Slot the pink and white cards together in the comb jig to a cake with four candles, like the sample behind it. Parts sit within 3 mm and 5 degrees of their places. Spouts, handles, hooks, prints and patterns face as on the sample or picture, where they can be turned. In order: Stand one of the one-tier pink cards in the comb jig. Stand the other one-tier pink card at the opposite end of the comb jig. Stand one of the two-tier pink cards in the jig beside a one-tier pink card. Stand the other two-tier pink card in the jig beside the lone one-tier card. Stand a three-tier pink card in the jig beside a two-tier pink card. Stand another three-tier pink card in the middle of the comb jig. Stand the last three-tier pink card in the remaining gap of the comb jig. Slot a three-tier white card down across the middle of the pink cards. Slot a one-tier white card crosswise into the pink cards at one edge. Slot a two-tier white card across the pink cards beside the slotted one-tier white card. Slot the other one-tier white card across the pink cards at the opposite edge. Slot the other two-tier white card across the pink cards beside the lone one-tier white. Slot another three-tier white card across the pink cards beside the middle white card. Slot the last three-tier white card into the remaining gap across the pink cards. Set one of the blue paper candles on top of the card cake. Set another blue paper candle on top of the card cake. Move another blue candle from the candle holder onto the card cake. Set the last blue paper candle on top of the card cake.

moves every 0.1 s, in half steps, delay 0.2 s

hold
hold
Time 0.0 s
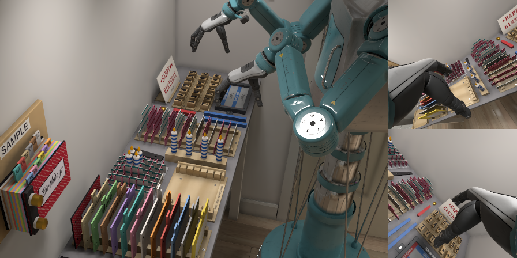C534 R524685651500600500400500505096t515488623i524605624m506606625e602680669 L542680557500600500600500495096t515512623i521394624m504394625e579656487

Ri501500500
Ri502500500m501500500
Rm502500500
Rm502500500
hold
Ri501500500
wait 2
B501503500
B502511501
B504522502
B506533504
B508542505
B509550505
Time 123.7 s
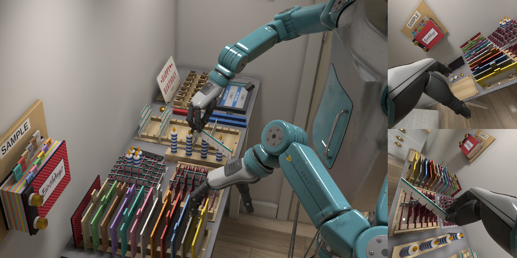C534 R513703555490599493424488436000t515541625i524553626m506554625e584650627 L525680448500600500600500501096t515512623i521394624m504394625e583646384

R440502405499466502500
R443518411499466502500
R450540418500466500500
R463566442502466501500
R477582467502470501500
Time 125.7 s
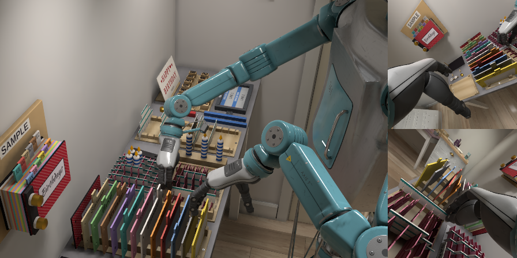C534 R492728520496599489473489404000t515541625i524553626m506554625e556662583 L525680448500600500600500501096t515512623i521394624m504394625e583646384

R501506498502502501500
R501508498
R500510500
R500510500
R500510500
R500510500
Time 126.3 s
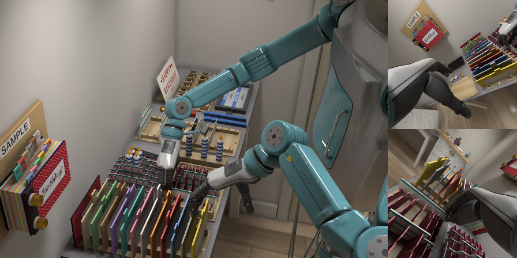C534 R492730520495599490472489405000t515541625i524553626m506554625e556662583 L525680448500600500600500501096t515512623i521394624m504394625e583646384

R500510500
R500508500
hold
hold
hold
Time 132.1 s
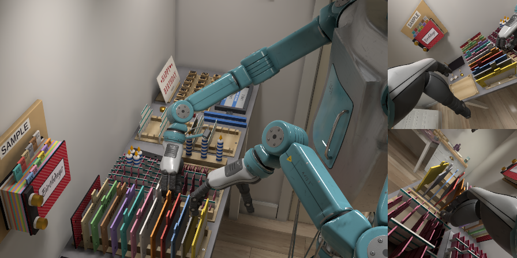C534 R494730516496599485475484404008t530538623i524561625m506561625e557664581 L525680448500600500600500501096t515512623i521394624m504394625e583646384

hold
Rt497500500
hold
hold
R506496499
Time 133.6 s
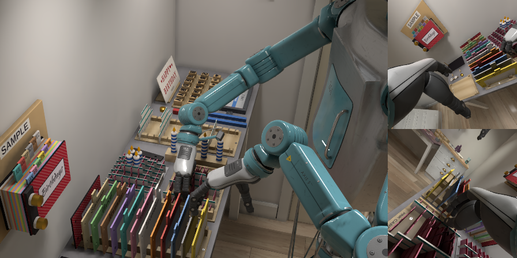C534 R504730514496599485475484404013t515533624i524561625m506561625e562666588 L525680448500600500600500501096t515512623i521394624m504394625e583646384

hold
R498502499
R498506499
R500508500
R500510500
R500510500
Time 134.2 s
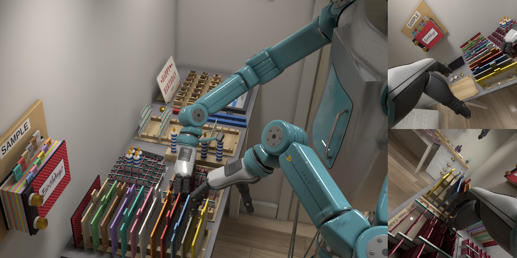C534 R504731513496599485475484405013t515533624i524561625m506561625e562667587 L525680448500600500600500501096t515512623i521394624m504394625e583646384

R500510500
R500510500
R500510500
R500508500
hold
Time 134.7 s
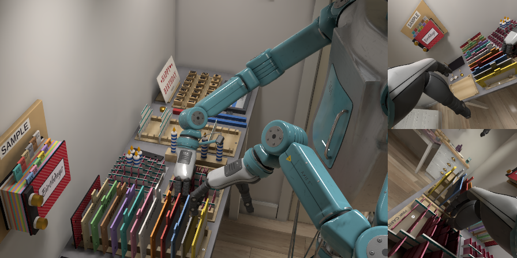C534 R504734514496599485475484404013t515533624i524561625m506561625e562668586 L525680448500600500600500501096t515512623i521394624m504394625e583646384

hold
R500496500
R500484500e492488511
R500464500
R500448500t500502500i500498500m501498500
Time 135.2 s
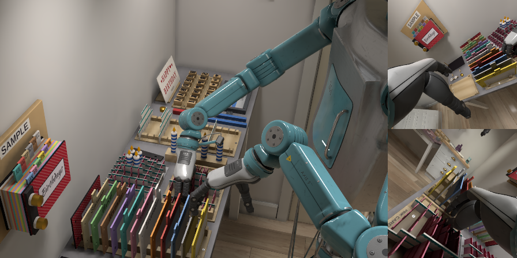C534 R504734514496599485475484404013t515533624i524561625m506561625e562668585 L525680448500600500600500501096t515512623i521394624m504394625e583646384

R500438500501504498500i499500500m501500500
R499434504501510498500t501506498i499498499m500498499
R501430516500520500500t501500500i500500501m500501500
R504432532498528499500t500503499i500499500m500499500
R507444556498534499500t500505498i500498499m500497499
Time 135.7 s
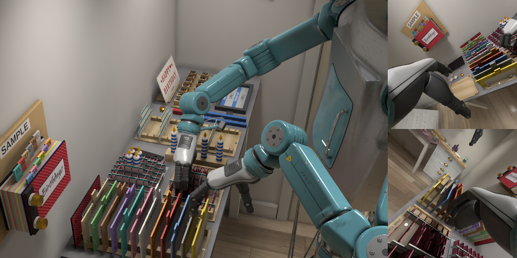C534 R504719514495599486470485406008t516537623i523560625m506559624e560662593 L525680448500600500600500501096t515512623i521394624m504394625e583646384

R510464576501536498500t500508498i500496499m500496499
R513484585501538498500i500498499
R513496588500538500500
R512500590500536500500t499493502i500503501m500502501
R511500589501536498500t499491503i501502502
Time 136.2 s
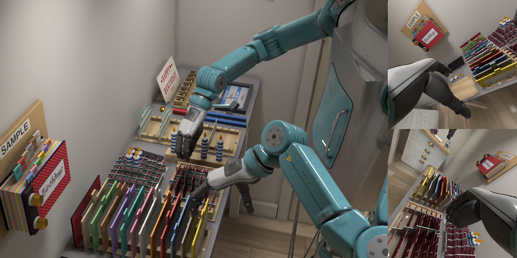C534 R505709529492599488445485418000t516543622i523557624m507556624e569658609 L525680448500600500600500501096t515512623i521394624m504394625e583646384

R511500589500538497500m500502501
R512500590500538500500t500497501i500499500m500501501
R512500590500536500500
R512502587501536498500
R512502587501536498500
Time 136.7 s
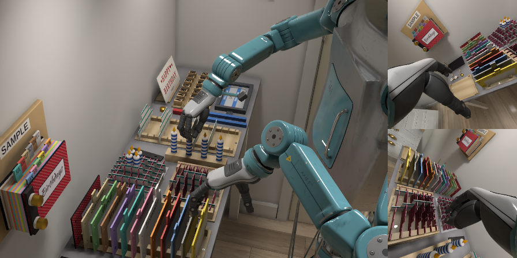C534 R508708553488599491420485442008t515536624i524559626m507558625e584655623 L525680448500600500600500501096t515512623i521394624m504394625e583646384

R511500589501538498500
R511500589500538500500
R512504590502536501500
R512508590503536500500
R512512587501538498500e526472519
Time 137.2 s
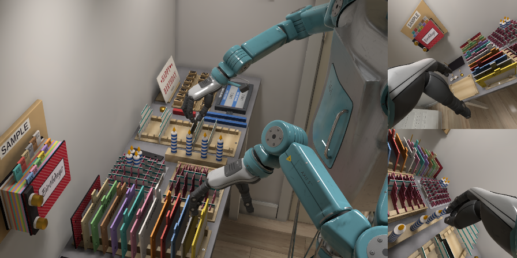C534 R511708577487599495405486471008t515536624i524558625m507558625e596649631 L525680448500600500600500501096t515512623i521394624m504394625e583646384

R511522584501538498500e523482512
R509534580501536498500e521498505
R508548565500534500500e517520493
R505556548502532501500
R505556528503526500500
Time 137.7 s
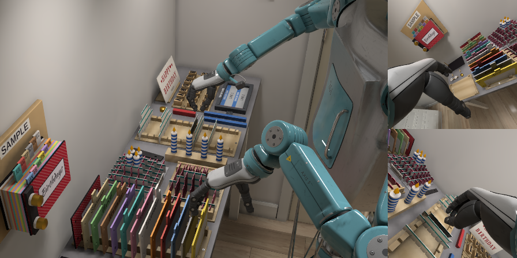C534 R515714602487599501401487507008t515536624i524558625m507558625e604644635 L525680448500600500600500501096t515512623i521394624m504394625e583646384

R502548511501518498500
R500536503500510500500
R500524500
R501512498
hold
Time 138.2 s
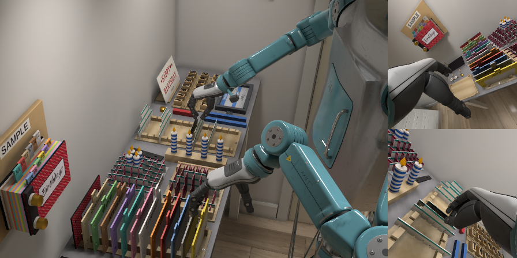C534 R515727607488599503404487524008t515536624i524558625m507558625e606654630 L525680448500600500600500501096t515512623i521394624m504394625e583646384

hold
R500500500
hold
R500504500
R503508502500502500500
R504514501
R504516501
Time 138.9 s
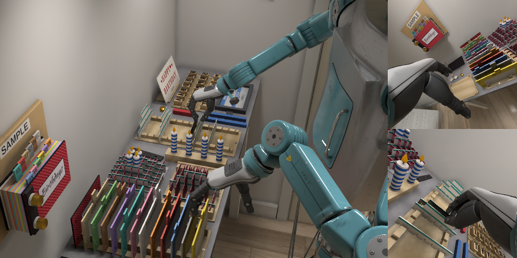C534 R516728607487599504404487524008t515536624i524558625m507558625e606655630 L525680448500600500600500501096t515512623i521394624m504394625e583646384

R504518498
R503516500
R503512500
hold
hold
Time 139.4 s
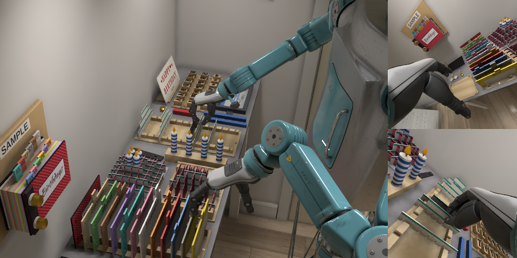C534 R517732607487599504404487525008t515536624i524558625m507558625e607658628 L525680448500600500600500501096t515512623i521394624m504394625e583646384

hold
Rt500505500i500496500m500495500
hold
Rt500505500i500495500m500495500
Rt500505500i500495500m500496500
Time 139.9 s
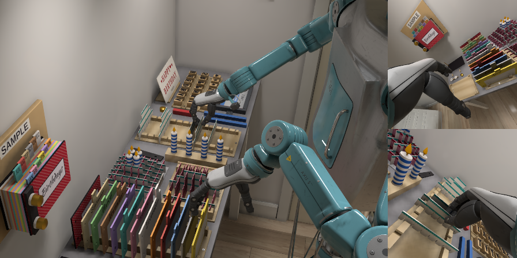C534 R517732607487599504404487525003t515538625i524556625m507556625e607658628 L525680448500600500600500501096t515512623i521394624m504394625e583646384

Rt500503499i500500499m500498499
Rt501507497i499499499m499497498
Rt501511495i499497498m499496497
Rt501510496
Rt501509497m500495498
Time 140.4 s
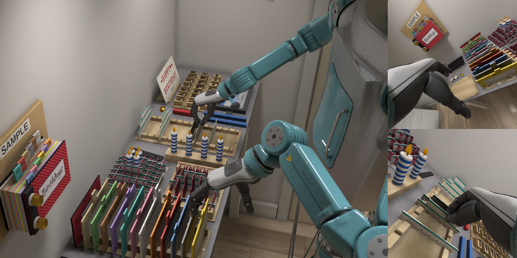C534 R517732607487599504404487525000t515541624i523554625m506553625e607658628 L525680448500600500600500501096t515512623i521394624m504394625e583646384

R500500500m500495498
R500494500
R500486500
R500476500
R500470500
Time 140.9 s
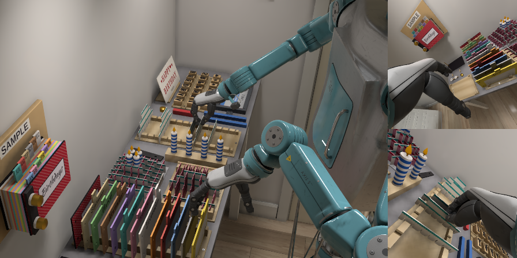C534 R517732607487599504404487525000t515541624i524553625m507553625e607658628 L525680448500600500600500501096t515512623i521394624m504394625e583646384

R499474502
R499482502
hold
hold
hold
